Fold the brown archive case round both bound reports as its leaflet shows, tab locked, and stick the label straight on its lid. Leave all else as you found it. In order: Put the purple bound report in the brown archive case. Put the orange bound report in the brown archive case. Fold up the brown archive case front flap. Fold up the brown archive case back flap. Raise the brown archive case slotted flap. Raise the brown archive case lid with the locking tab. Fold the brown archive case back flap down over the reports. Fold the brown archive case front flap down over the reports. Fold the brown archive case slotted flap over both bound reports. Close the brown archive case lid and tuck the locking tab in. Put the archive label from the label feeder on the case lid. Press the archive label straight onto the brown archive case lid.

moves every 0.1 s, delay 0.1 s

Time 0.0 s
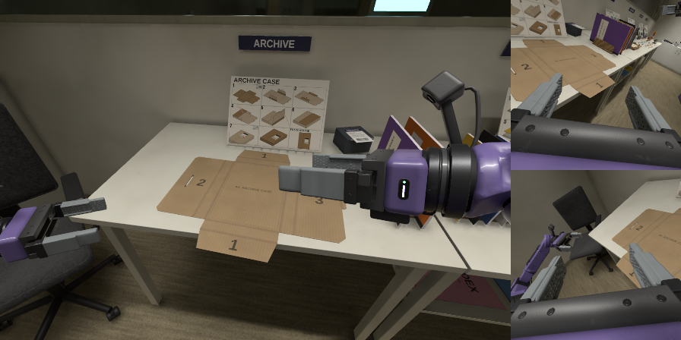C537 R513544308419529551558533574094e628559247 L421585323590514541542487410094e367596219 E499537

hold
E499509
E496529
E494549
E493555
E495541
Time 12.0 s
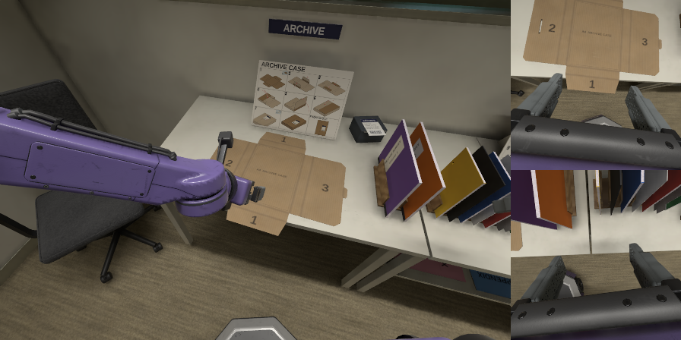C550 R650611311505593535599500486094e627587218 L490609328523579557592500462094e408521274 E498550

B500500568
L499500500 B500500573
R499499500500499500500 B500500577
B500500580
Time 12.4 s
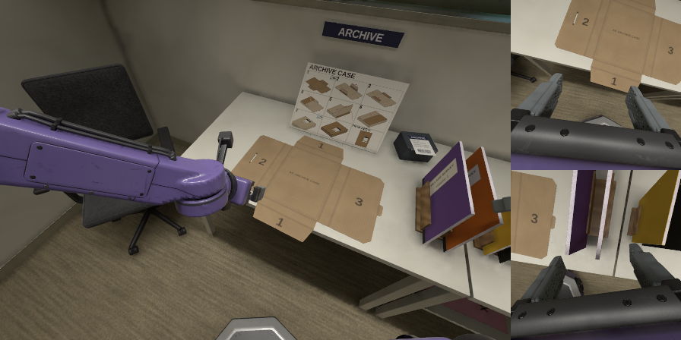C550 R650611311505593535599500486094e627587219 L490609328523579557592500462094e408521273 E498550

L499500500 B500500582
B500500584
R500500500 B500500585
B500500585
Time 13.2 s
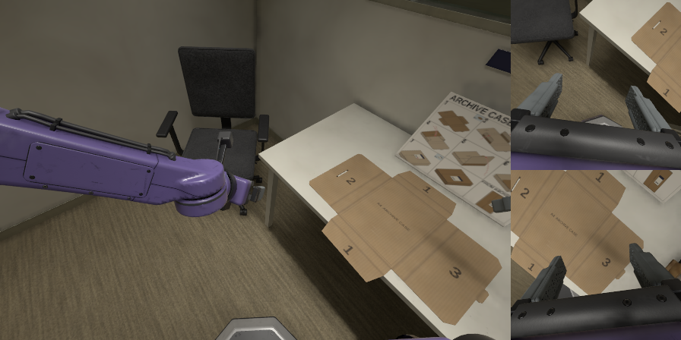C550 R650611311505593535599500487094e627587219 L490609328524579557592500462094e408521273 E498550

B500500571
B500500566
B500500561
B500500554
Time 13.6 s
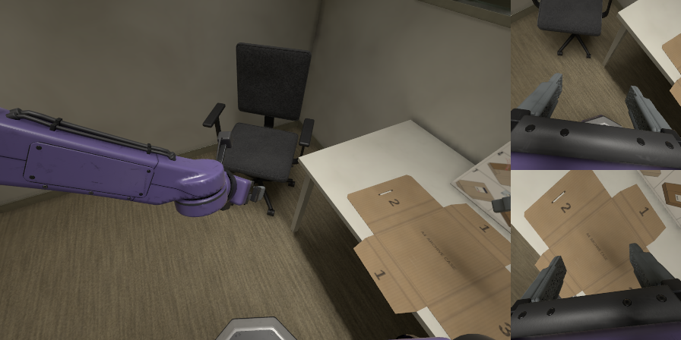C550 R650611311505593535599500487094e627587218 L490609328524579557592500462094e408521274 E498550

R500500499 B500500547
B500500540
R501500499 L501499500 B500500533
R501500499 B500500525
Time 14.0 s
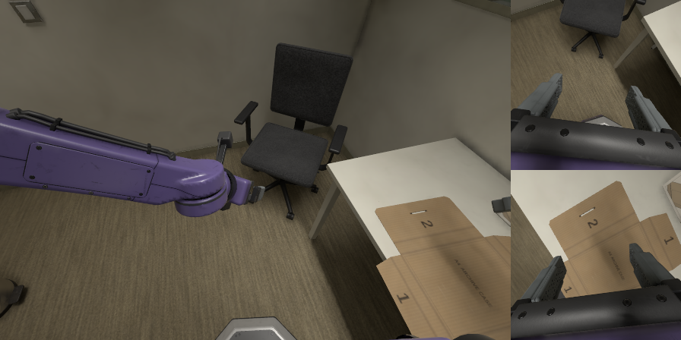C550 R650611311505593535599500487094e627587216 L490609328524579557592500462094e409521275 E498550

B500500516
R501500498500501500500 L501500499 B500500507
B501500499
B504500491
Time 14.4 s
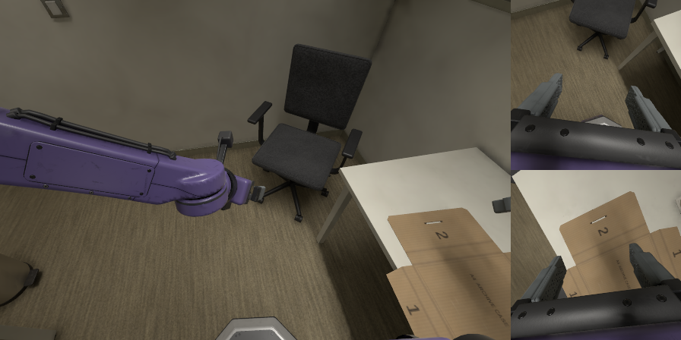C550 R650611311505593535599500486094e627587215 L490609328524579557592500462094e410521276 E498550

B508500482
R500500501 B512500474
R501500501 L501501502 B516500466
R501500500 B519499459
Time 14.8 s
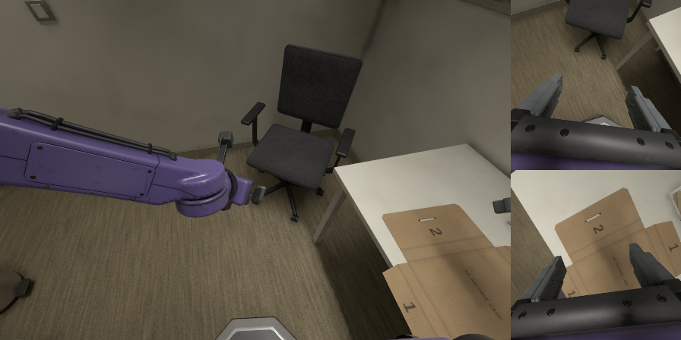C550 R650611311505593535599500486094e627587214 L490609328524579557592500462094e411521278 E498550

B522499452
B525499446
B528498440
R500500500 L501500501 B531498433
